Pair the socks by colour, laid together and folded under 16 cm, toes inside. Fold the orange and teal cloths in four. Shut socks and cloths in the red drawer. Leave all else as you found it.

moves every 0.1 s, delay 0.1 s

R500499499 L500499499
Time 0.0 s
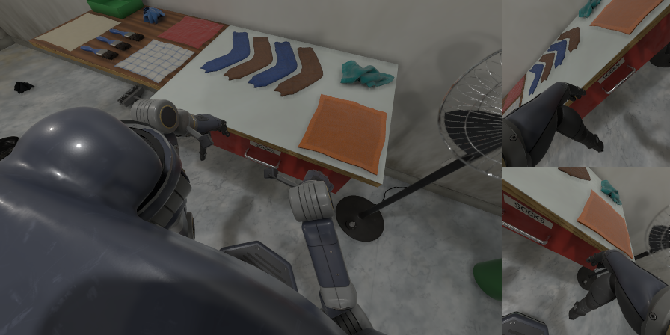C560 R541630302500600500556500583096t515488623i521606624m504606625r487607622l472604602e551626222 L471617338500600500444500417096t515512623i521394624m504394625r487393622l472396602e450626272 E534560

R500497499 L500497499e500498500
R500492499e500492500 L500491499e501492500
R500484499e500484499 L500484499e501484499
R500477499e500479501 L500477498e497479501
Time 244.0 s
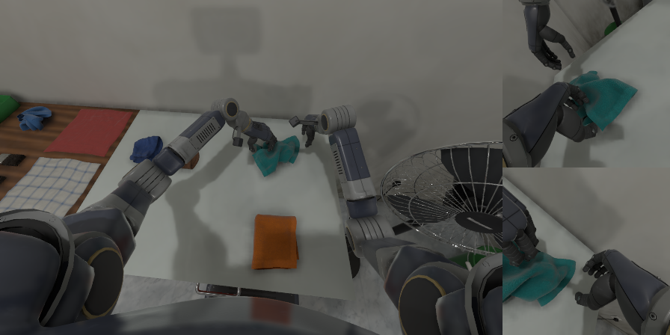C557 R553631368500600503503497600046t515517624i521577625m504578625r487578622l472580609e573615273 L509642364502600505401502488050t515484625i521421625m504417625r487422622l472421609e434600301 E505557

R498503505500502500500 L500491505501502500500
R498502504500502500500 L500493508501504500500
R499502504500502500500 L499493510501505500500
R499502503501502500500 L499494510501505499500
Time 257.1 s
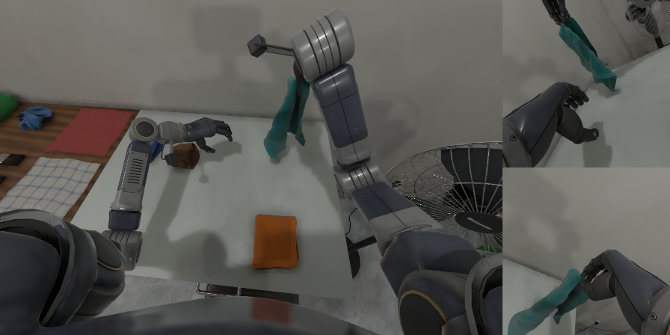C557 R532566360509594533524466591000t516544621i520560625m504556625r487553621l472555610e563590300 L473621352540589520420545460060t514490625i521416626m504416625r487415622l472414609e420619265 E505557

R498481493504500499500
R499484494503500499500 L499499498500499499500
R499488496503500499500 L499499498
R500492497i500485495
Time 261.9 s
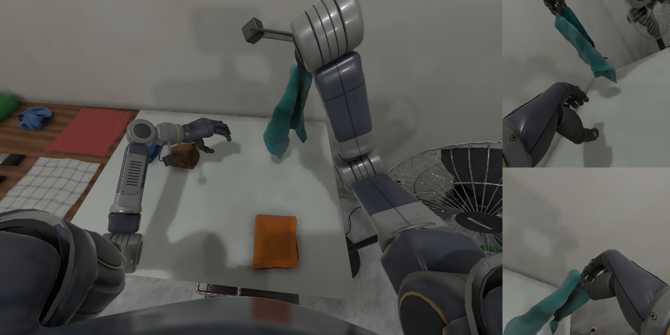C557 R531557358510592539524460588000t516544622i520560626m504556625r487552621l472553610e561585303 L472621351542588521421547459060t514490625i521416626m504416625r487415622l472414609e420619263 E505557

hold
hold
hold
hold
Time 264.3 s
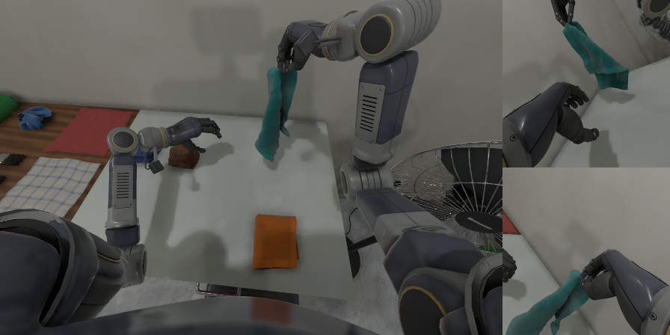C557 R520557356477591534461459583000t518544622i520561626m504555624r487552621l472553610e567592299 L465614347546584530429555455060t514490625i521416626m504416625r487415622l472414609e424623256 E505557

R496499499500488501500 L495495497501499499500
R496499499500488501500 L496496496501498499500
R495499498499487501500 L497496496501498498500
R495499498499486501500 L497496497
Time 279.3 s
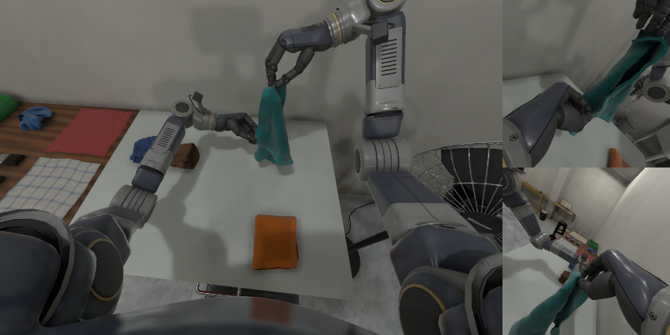C557 R515562350459591488409460505000t520544622i520561626m504553624r487552621l472553610e570579304 L503609347570531436432500427000t515456622i519443625m504447623r487450622l472448609e425609289 E505557

hold
R501499498500501500500
R501499498500502500500 L499499499501499501500
R502500498500504500500 L497498499501499502500
R503500498500505500500 L495497499502498503500
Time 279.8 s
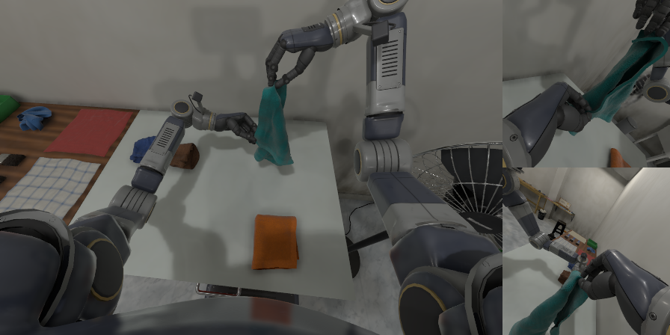C557 R516562350459591489409460507000t520544622i520561626m504553624r487552621l472553610e570579304 L502609347570532436433500426000t515456622i519443625m504447623r487450622l472448609e425609288 E505557

R503500498501507499500 L493496499503497504500
R503500498501508499500 L492496500504497505500
R503500498500509499500 L492495500504497505500
R504500498500510499500 L491494500504496505500
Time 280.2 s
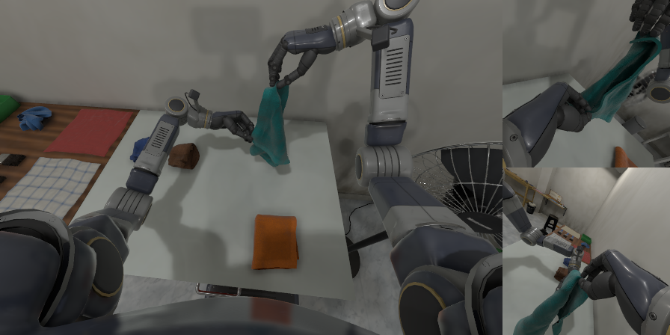C557 R517562350459591494410460516000t519544622i520561626m504553624r487552621l472553610e572582302 L499608348570540441436499423000t515456622i519443625m504447623r487450622l472448609e423609287 E505557

R504500498500510498500 L491494500504496506500
R504500498500510498500 L491495500505496506500
R504501498500510499500 L491495500505496506500
R504501498500510499500 L491495499504496506500
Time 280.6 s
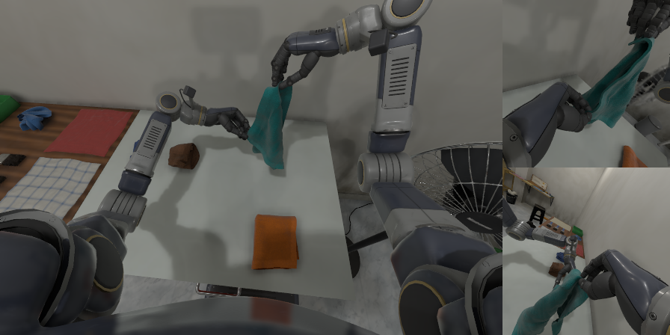C557 R519563350461592500412463530000t519544622i520561626m504553624r487552621l472553610e574585300 L495606349570549448441499419000t515456622i519443625m504447623r487450622l472448609e420608286 E505557

R503500498500510498500 L492494499504496506500e490495499
R503501498500511499500 L492494500504496506500
R503502497500511499500 L491493500505496506500
R504502497499511498500 L491492500505496507500
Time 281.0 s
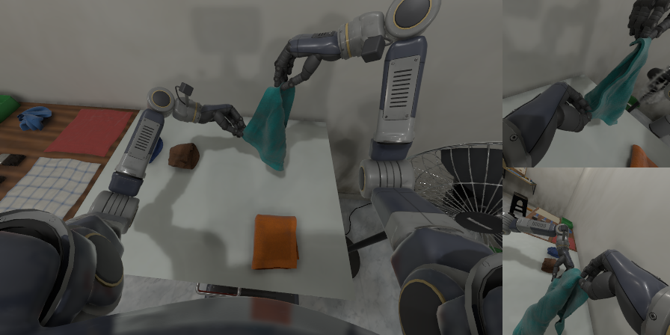C557 R520564350463593506418464544000t519544622i520561626m504554624r487552621l472553610e576589298 L491604349568559456446499416000t515455622i519443625m504447623r487450622l472448609e416607284 E505557

R504503498499512498500 L490491500505496507500
R503503498500513499500 L490491500505495507500
R503503498500513499500 L491491499505495507500
R503504497499512498500 L491491499505495507500
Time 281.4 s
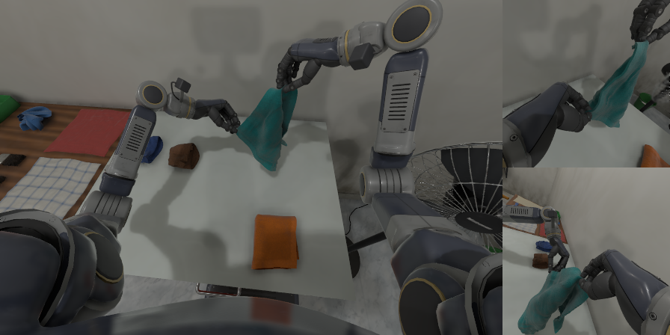C557 R522565350467594512427466559000t519544622i520561626m504554624r487552621l472553610e577592296 L487601350564569465452500412000t515455622i519443625m504447623r487450622l472448609e413605284 E505557

R502504498499512498500 L491491500506495507500
R502504498500512498500 L491491500506495507500
R502504498500513498500t500518492 L492491500505496507500
R502504498499513498500 L492491500505496508500
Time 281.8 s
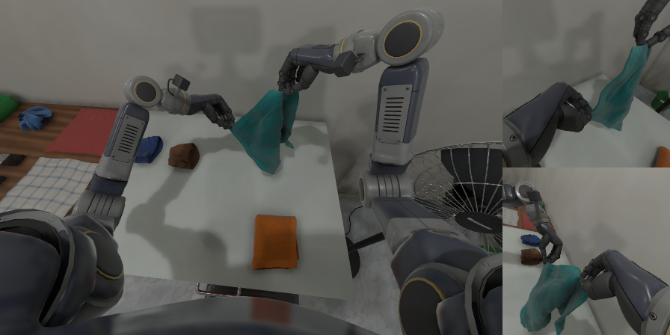C557 R523567350472595517438469572000t518544622i520560626m504554624r487552621l472553610e577594294 L483598351558578476459503409000t515455622i519443625m504447623r487450622l472448609e410604283 E505557

R502504498499512499500e502502498 L492490499505495508500
R502505498499512499500 L492489499505495507500
R502505498499513499500 L493489499505495507500
R501506498499512498500 L493490500505495507500
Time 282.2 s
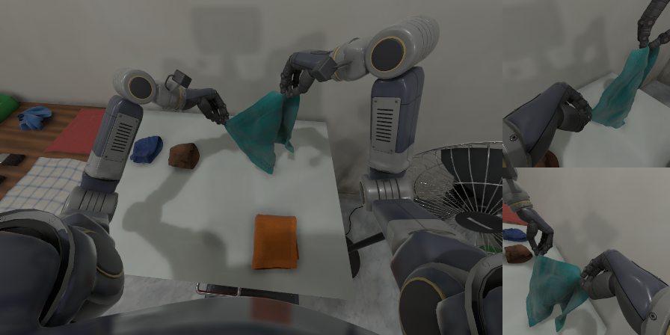C557 R524569350477595520452471583000t518544622i520561626m504555624r487552621l472553610e578595293 L479594352550585486465505406000t515455622i519443625m504447623r487450622l472448609e407600284 E505557

R501506498499512498500 L493490500505496507500
R500505498499512499500 L494490499505496507500
R500505499499511499500 L495490499505496506500e493489504
R500505499498510499500 L495491499505496506500
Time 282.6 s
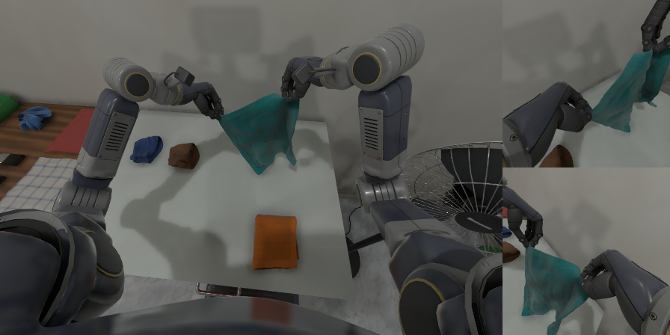C557 R524572349483596522468473591000t518544622i520561626m504555624r487552621l472553610e576596293 L476590352542591496471509405000t515455622i519443625m504447623r487450622l472448609e404597286 E505557

R500505499499510499500 L495491499505496506500
R500505498499510499500 L496490500504496506500
R500505498499511499500 L497490500504496506500
R499505499499511499500 L497490499505496506500
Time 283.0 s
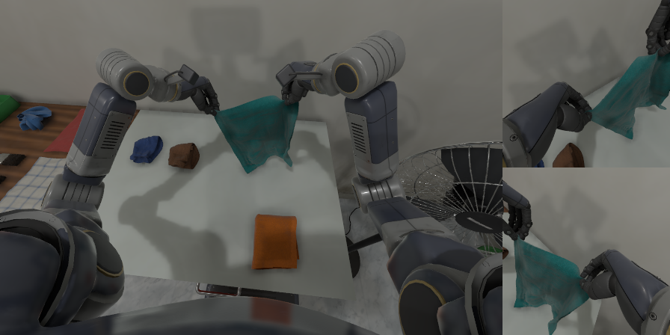C557 R524575349488597522482476595000t517544622i520560626m504555625r487552621l472553610e574596294 L473586353533594504475513404000t515455622i519443625m504447623r487450622l472448609e402592288 E505557

R499505499499510500500r500499500 L497491499505496506500
R499506499498510500500 L497491499504496506500
R499505499499509499500 L498491499504496505500
R499504499499508499500 L498492499503497505500
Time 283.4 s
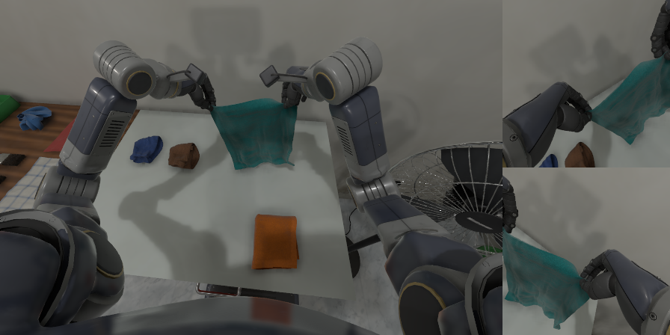C557 R524577350492597522497478597000t517544622i520560626m504555625r487551621l472553610e572596295 L471582353525596512480518404000t515455622i519443625m504447623r487450622l472448609e401588290 E505557

R499504498499507500500 L498493499503497504500
R500503498499506500500 L498494499503498504500
R500502499500505500500 L499496499502499503500
R500501499500503500500 L500497499501499502500
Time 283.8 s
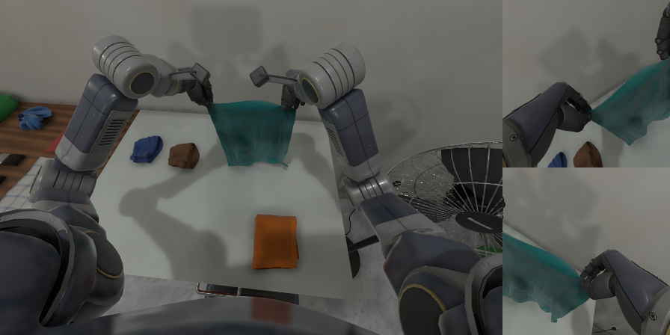C557 R523579349494598521507479598000t517544622i520560626m504555625r487551621l472553610e570596295 L470580354518597517482520404000t515455622i519443625m504447623r487450622l472448609e401585292 E505557

hold
hold
hold
hold
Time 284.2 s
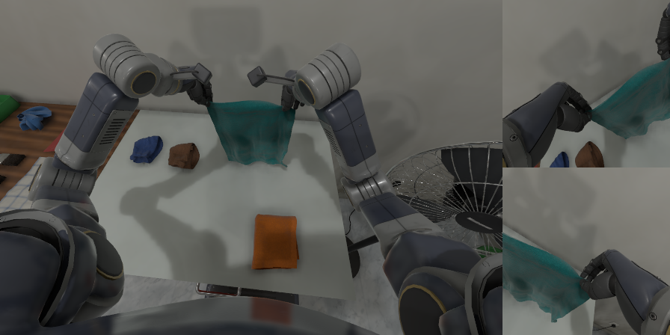C557 R523579349495598521508479597000t517544622i520560626m504555625r487551621l472553610e569596295 L470579354517597518483521404000t515455622i519443625m504447623r487450622l472448609e401584293 E505557

hold
hold
hold
hold
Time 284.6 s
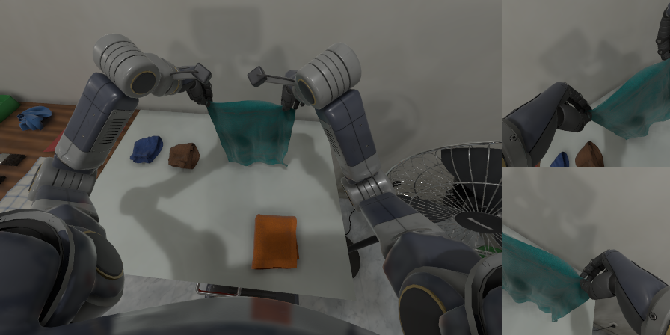C557 R523579349495598521508479597000t517544622i520560626m504555625r487551621l472553610e569596295 L470579354517597518483521404000t515455622i519443625m504447623r487450622l472448609e401584293 E505557

hold
hold
hold
hold
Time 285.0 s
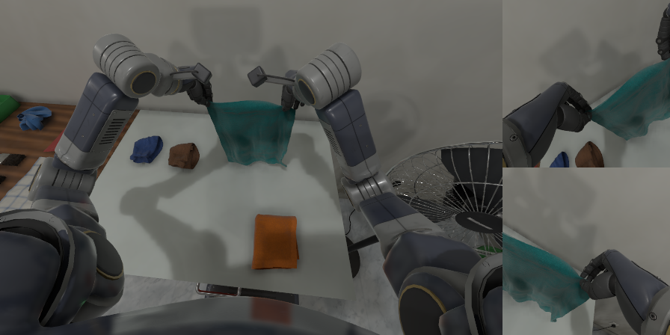C557 R523579349495598521508479597000t517544622i520560626m504555625r487551621l472553610e569596295 L470579354517597518483521404000t515455622i519443625m504447623r487450622l472448609e401584293 E505557

hold
hold
hold
hold
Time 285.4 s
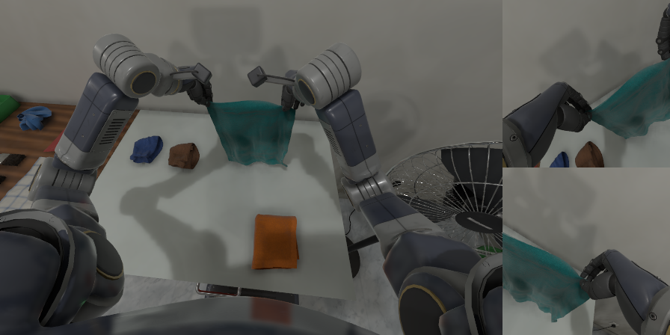C557 R523579349495598521508479597000t517544622i520560626m504555625r487551621l472553610e569596295 L470579354517597518483521404000t515455622i519443625m504447623r487450622l472448609e401584293 E505557

hold
hold
hold
R501500501 L501499501
